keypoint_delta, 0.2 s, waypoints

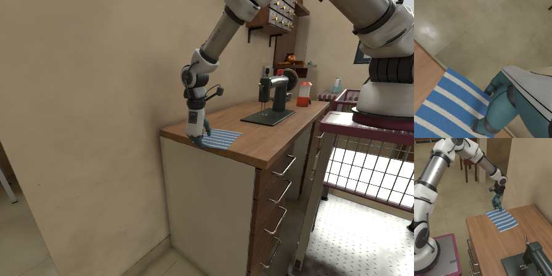R -8 256 661, 29 78 55, -37 63 -69, 27, tips 15 17 125, 15 75 125, 6 43 74, -10 40 66. Camera 1029, 0 35 94, 100 1 0

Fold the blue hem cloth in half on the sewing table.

R500492497497503497502496505t500504500i500495500m500500500r500500500
